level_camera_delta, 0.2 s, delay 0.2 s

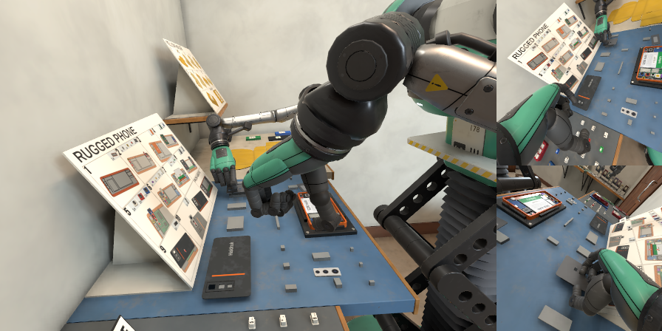R -68 334 762, 16 99 -4, 8 -5 -100, 11, tips 18 28 107, 18 65 108, 6 43 69, -10 40 61, -21 39 55. L 45 185 307, 11 99 11, 75 -1 -66, 36, tips 15 -12 112, 15 -82 113, 6 -43 74, -10 -40 66, -22 -40 59. Base. Camera 349, -3 32 95, 100 8 0

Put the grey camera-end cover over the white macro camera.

R500489500500500500489t500503499i500496499m500501497r499502498l500501499 L500500500500500500501t499500500i500500500m500500500r500500500l500500500
